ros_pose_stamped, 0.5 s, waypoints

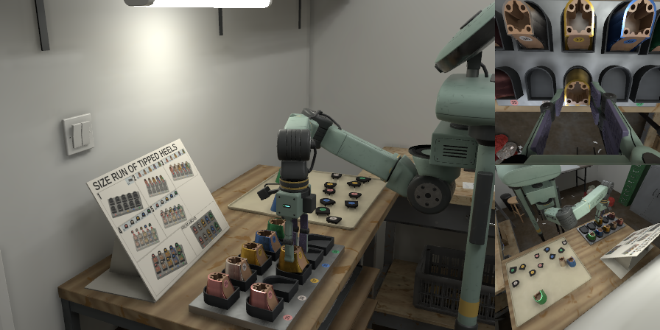R 470 373 940, 0 -1 -100, 1 -100 1, 42. Base. Camera 82 1337 1451, 44 -85 -29, -89 -46 -2
pose: {position: {x: 0.4697, y: 0.3731, z: 0.9401}, orientation: {x: 1.000, y: 0.005, z: -0.001, w: 0.003}}
gripper: {position: 0.0424}
base: {forward: 0.0000, left: 0.0000, turn_left: 0.000}

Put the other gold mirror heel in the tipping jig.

pose: {position: {x: 0.4695, y: 0.3724, z: 0.9245}, orientation: {x: 1.000, y: 0.006, z: -0.001, w: 0.002}}
gripper: {position: 0.0596}
